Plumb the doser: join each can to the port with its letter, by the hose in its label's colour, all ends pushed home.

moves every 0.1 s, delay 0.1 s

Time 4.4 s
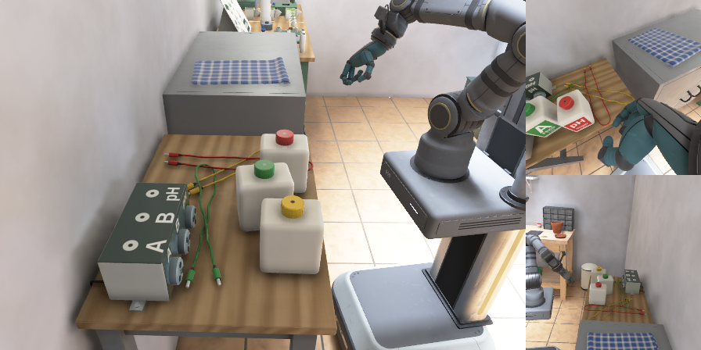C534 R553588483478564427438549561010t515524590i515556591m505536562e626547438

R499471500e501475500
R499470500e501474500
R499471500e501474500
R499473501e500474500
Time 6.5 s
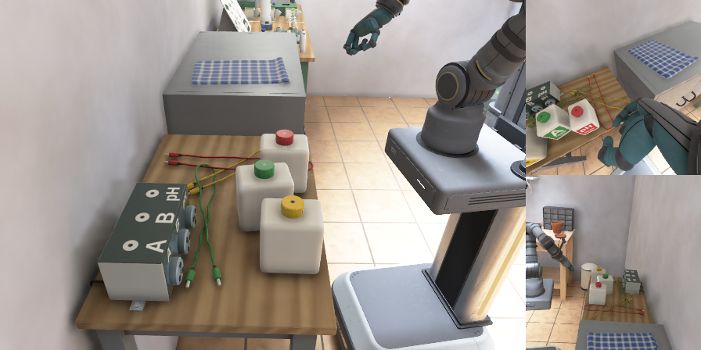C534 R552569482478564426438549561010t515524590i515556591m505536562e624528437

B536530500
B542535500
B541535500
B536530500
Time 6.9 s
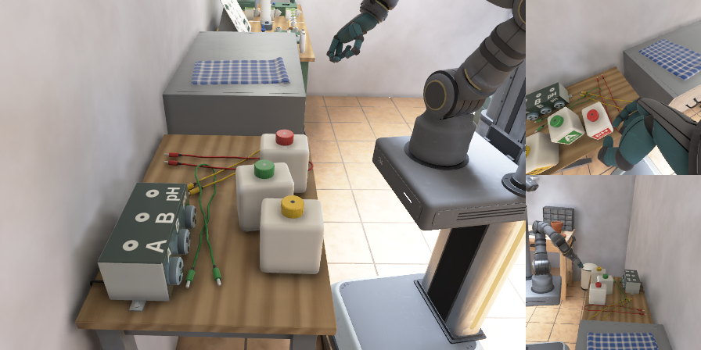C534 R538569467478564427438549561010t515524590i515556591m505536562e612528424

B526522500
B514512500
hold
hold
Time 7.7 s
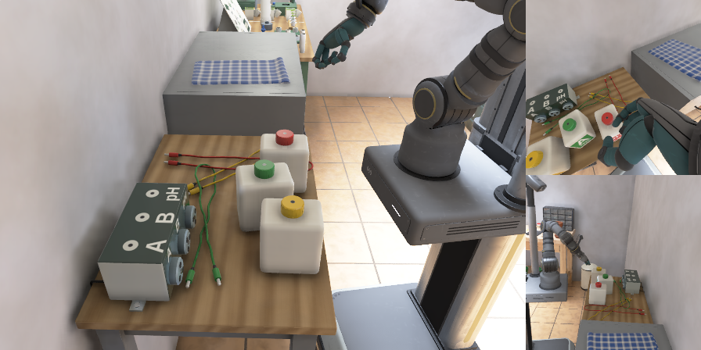C534 R531569458478564427438549561010t515524590i515556591m505536562e602528412

R495501498500497502500
R490502494500494504500
R483502489499489506500
R476502485499486508500
R469503480499483510500
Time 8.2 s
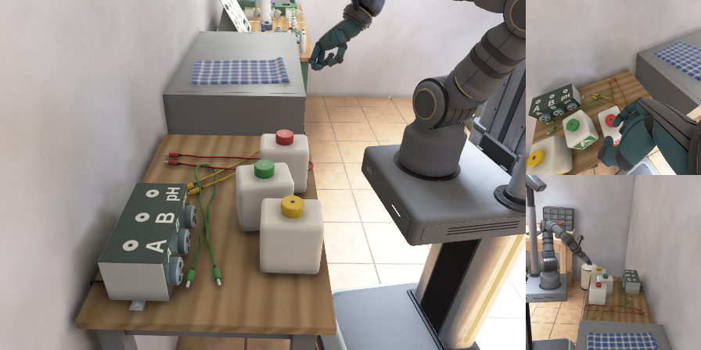C534 R527569455482563425431546555010t515524590i515556591m505536562e603526416

R463504476499481510500
R457505470499480509500
R453507466500480508500e480485536
R451512462501481506500e476487536
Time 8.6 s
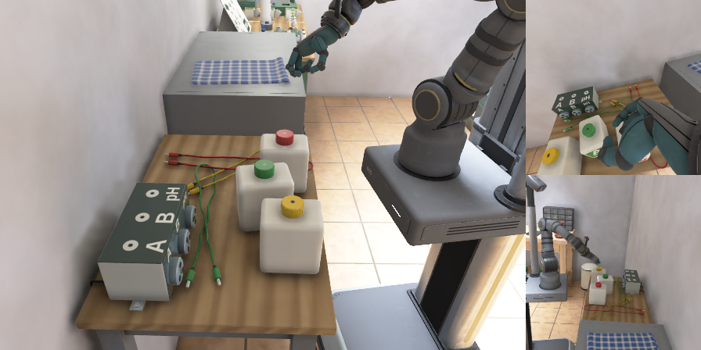C534 R516571448492561421417539539010t515524590i515556591m505536562e601522425

R452516459503482505500
R455521457505483503500
R459525456508484502500
R464530455510485502500
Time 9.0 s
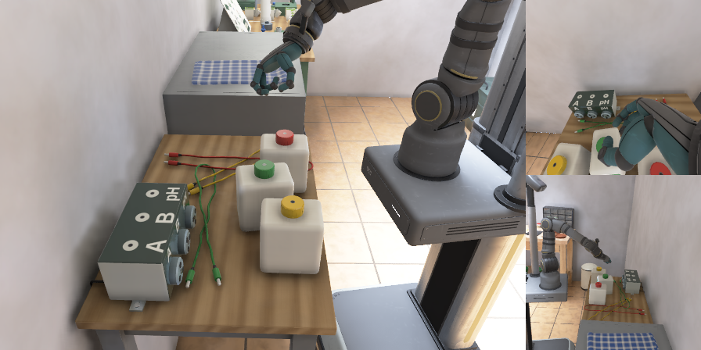C534 R500576434506564423408533519010t515524590i515556591m505536562e592518439

R467533454511485503500
R471536454512485503500
R474539455513485503500
R477543456514485504500
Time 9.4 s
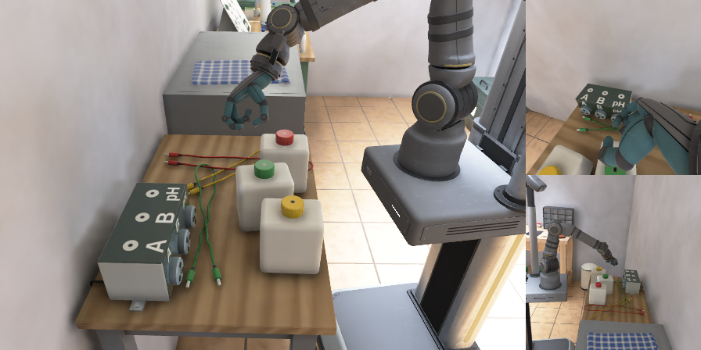C534 R488588418519573434405530505010t515523590i515556591m505536562e577519455

R481546457514485505500
R484549459514485505500
R487550461514485506500
R489551463514486506500
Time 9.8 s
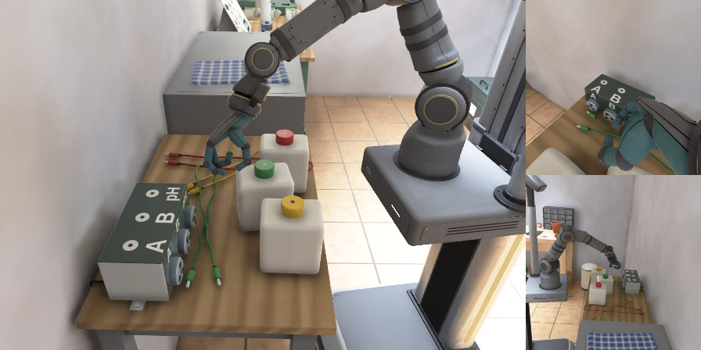C534 R481604403527584452404526491010t515523590i515556591m505536562e560527457

R491551465514486507500
R493548468513487507500
R495543473511488506500
R497533480508491505500
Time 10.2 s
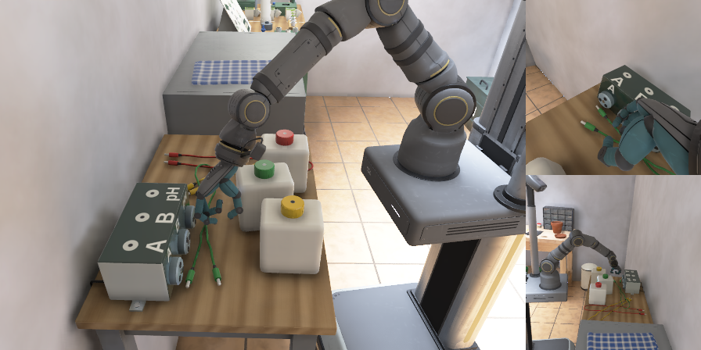C534 R477623391528592472405522478010t515523590i515556591m505536562e547535447

R498524487505494504500
R499513493503497503500
hold
R500501500
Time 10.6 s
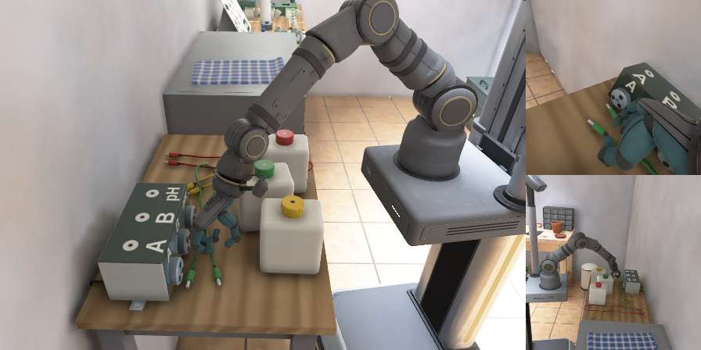C534 R476633385525595482406519471010t515523590i515556591m505536562e543540440

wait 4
R500499501
hold
hold
R496505501
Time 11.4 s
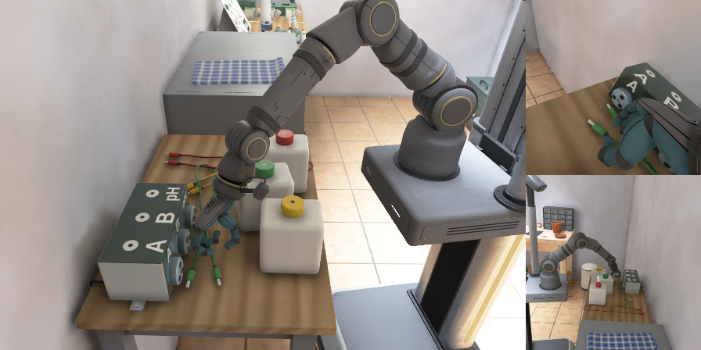C534 R476633385525595482406519471010t515523590i515556591m505536562e543540440

R492511501
R490519501
R492524501500501500500
R495524501
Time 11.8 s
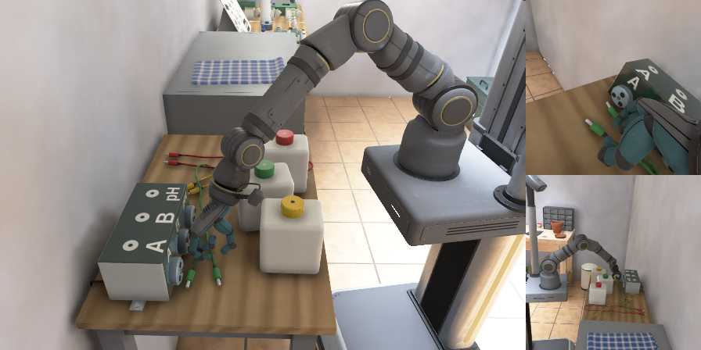C534 R474638385525595482406519471010t515523590i515556591m505536562e541543440

R497521500
R499516500
R500512500
R500506501
